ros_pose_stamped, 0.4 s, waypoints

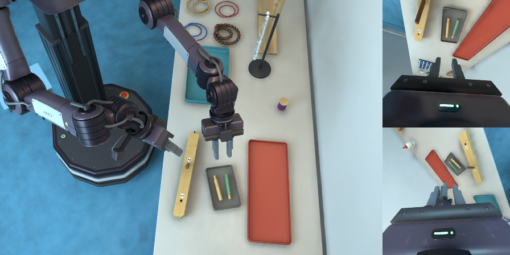R 612 -71 327, 45 40 -80, -84 -12 -53, 32. L 682 64 221, 41 -22 -88, 47 88 0, 28. Camera 949 -371 1334, -31 34 -89, 66 75 5
right_pose: {position: {x: 0.6119, y: -0.0713, z: 0.3271}, orientation: {x: -0.745, y: 0.587, z: -0.055, w: 0.311}}
right_gripper: {position: 0.0320}
left_pose: {position: {x: 0.6815, y: 0.0643, z: 0.2212}, orientation: {x: 0.237, y: 0.941, z: -0.059, w: 0.234}}
left_gripper: {position: 0.0278}

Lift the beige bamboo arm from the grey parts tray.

right_pose: {position: {x: 0.6114, y: -0.0717, z: 0.2276}, orientation: {x: -0.745, y: 0.587, z: -0.055, w: 0.311}}
left_pose: {position: {x: 0.6815, y: 0.0643, z: 0.1215}, orientation: {x: 0.237, y: 0.941, z: -0.059, w: 0.234}}
